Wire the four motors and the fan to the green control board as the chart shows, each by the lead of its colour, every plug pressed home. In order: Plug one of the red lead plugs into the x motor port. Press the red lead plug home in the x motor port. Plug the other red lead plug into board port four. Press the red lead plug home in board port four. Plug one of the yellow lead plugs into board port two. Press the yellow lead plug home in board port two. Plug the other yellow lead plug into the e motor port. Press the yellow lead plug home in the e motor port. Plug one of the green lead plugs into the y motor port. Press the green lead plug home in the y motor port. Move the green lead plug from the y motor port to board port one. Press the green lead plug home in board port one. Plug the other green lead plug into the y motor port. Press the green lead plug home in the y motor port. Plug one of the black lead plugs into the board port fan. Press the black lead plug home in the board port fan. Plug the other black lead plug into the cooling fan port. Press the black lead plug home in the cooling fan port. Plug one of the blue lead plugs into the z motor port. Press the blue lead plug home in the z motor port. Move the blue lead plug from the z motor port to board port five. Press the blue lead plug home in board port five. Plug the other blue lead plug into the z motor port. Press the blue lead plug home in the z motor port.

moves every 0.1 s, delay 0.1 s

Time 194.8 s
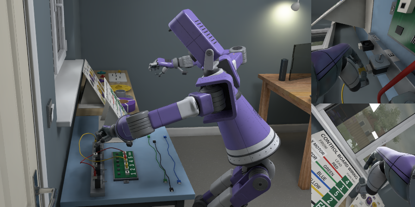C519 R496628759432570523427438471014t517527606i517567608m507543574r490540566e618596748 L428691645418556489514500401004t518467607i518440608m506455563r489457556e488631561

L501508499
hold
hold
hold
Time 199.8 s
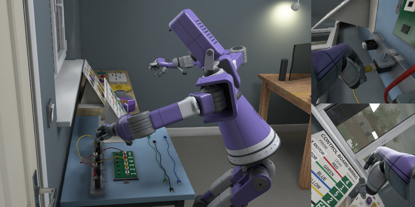C519 R496628759432570523427438471014t517527606i517567608m507543574r490540566e618596748 L427688645417555491513504401000t517458607i519448607m507457574r490460566e488630560

Lm500500497
Lm500500497r500500497
Lm500500497r500500497
Li498506498m500500497
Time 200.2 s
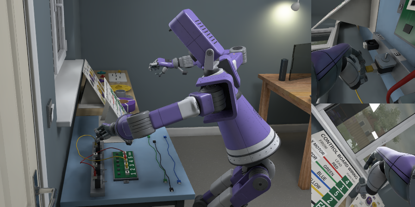C519 R496628759432570523427438471014t517527606i517567608m507543574r490540566e618596748 L427688645417555491513505401000t518459606i523449606m507456570r490460562e488630560

Lm500500497r500500497
Lm500500497
Lm500500497r500499497
Lm500500497
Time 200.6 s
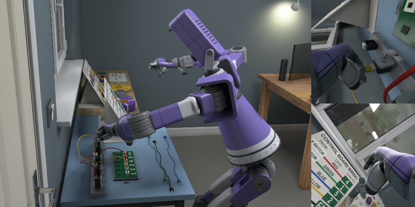C519 R496628759432570523427438471014t517527606i517567608m507543574r490540566e618596748 L428688645417556491513504401000t516459606i519449606m507456566r490459559e488630560

Lm500500497r500499498
Lm500499498r500499498
hold
L498508499t502495498i500503499m500499501r500500501
L499503500t502504500i499494501m500500502r500501505
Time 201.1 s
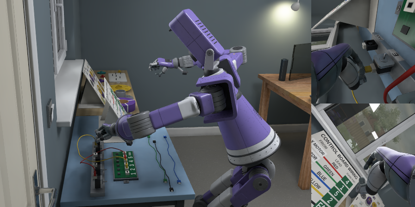C519 R496628759432570523427438471014t517527606i517567608m507543574r490540566e618596748 L428688645417556491513504401000t516459606i519449606m507456563r490458556e488630560

L499501500t502512501i498486501m500500506r500503507
Lt501512500i498484501m500501509r500502507
Lt500512501i498486501r500500506
Li499495500m499500505
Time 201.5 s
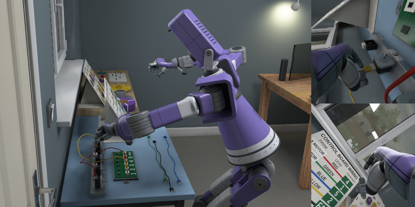C519 R496628759432570523427438471014t517527606i517567608m507543574r490540566e618596748 L427688645418556491513503401002t517465606i518440607m507456567r490460562e488630560

L508496502t500503500
L519490505500500499500i500501500m500500501
L529483511502499498500e499492498
L535478519506499498500e498495501
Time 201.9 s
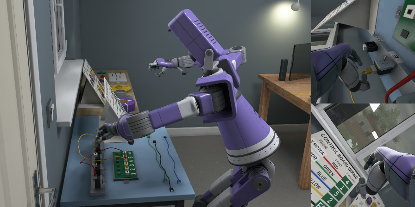C519 R496628759432570523427438471014t517527606i517567608m507543574r490540566e618596748 L431687646418556491513503401015t517474606i517432607m506456574r490459566e488629559

L536480526511499497500e499503505
L536484531515498496500e499512509
L532489532517496495500
L527494530517495494500
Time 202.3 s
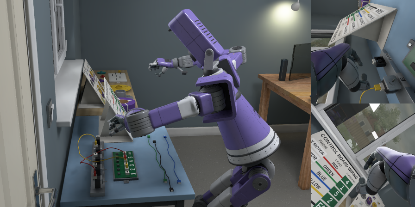C519 R496628759432570523427438471014t517527606i517567608m507543574r490540566e618596748 L446679655421561497516516403015t517474606i517432608m506456574r490459566e488630561

L523496528516495493500
L521499526516495493500
L519501525516494493500e504522518
L517502522516494492500e504520518
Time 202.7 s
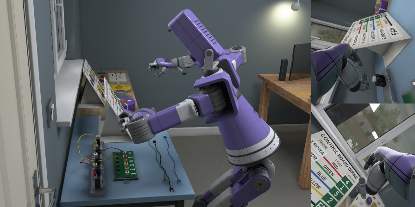C519 R496628759432570523427438471014t517527606i517567608m507543574r490540566e618596748 L456677666427568506524534409015t517474606i517432608m506456574r490459566e489640568

L517503522516493491500
L516505521515493491500
L514505520514493491500
L513506519514493491500
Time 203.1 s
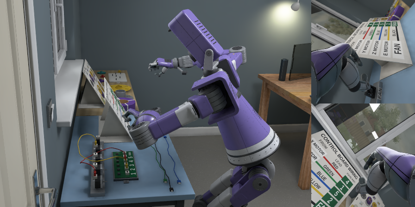C519 R496628759432570523427438471014t517527606i517567608m507543574r490540566e618596748 L465679676436575516540550423015t517474606i517432608m506456574r490459566e491649575

L513506518514492490500
L514507517513492490500e511518517
L513508517513492489500e511517518
L513508516513492489500e512517517
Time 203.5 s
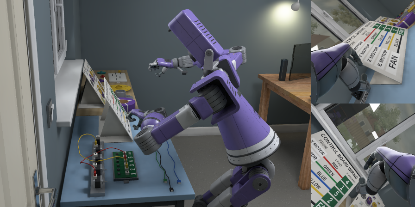C519 R496628759432570523427438471014t517527606i517567608m507543574r490540566e618596748 L471681684446580525556556439015t517474606i517432608m506456574r490459566e496657582

L512509515512492489500
L512508514512491489500
L512510514511491488500
L512510514511491488500
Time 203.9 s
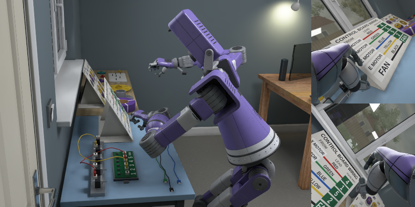C519 R496628759432570523427438471014t517527606i517567608m507543574r490540566e618596748 L476684690455583532569555454015t517474606i517432608m506456574r490459566e502665589

L512511514511490488500
L512511513510490488500
L512512512509490488500e515510517
L512513512509490487500
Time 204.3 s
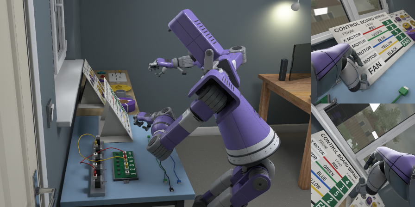C519 R496628759432570523427438471014t517527606i517567608m507543574r490540566e618596748 L481689696465585539584547473015t517474606i517432608m506456574r490459566e510671596

L512514511508490487500
L512514511507489487500
L513515511507489487500e515506518
L513516511507489487500e509501517
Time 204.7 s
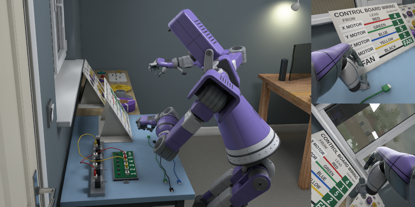C519 R496628759432570523427438471014t517527606i517567608m507543574r490540566e618596748 L487695701476586545595530493015t517474606i517432608m506456574r490459566e517675603

L513517510506489487500e505499516
L513518510505488486500e504498517
L512517508504489487500e502497516
L511514507503491490500e500495513
